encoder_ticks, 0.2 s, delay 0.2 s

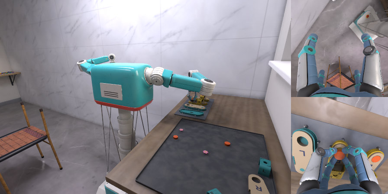R joints 29 72 -24 110 77 -98 66, 401 -425 46, 0 -1 -100, 85 -52 0, 21, tips 0 -17 123, 18 0 123, 0 18 123, -18 0 123. L joints 47 89 -25 126 -77 101 -39, 340 376 187, 0 0 -100, 0 -100 0, 126, tips 0 73 123, 73 0 123, 0 -73 123, -73 0 123. Torso joints 406. Base. Camera -852 -707 509, 81 48 -33, 50 -87 -5
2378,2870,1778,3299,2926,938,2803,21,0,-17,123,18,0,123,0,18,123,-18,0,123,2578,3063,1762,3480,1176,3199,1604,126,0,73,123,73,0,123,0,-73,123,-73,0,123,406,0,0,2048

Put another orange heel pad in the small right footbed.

2375,2869,1777,3300,2923,942,2804,7,0,-12,121,11,0,120,0,10,119,-12,0,120,2578,3063,1762,3480,1176,3199,1604,126,0,73,123,73,0,123,0,-73,123,-73,0,123,406,0,0,2048
